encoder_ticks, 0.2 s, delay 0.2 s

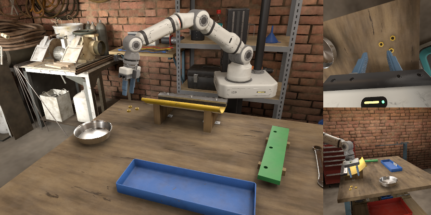R joints 54 51 55 -1 62 -119, 498 -602 106, 10 -17 -98, -90 40 -16, 46. Torso joints 421. Base. Camera 1567 -335 529, -90 -9 -43, -8 100 -4
2658,2630,2676,2034,2759,694,46,421,0,0,2048

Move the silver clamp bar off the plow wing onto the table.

2648,2540,2816,2029,2619,893,46,421,0,0,2048
